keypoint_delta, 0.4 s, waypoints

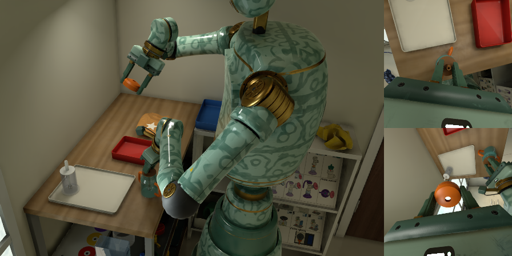R -173 537 1102, -50 84 -21, 84 41 -34, 56. L -108 793 991, -34 90 26, 60 0 80, 21. Base. Camera 909, 3 53 85, 100 -5 0

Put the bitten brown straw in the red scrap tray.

R500500500514507494487493505 L500498500492501490507501511 B500500500
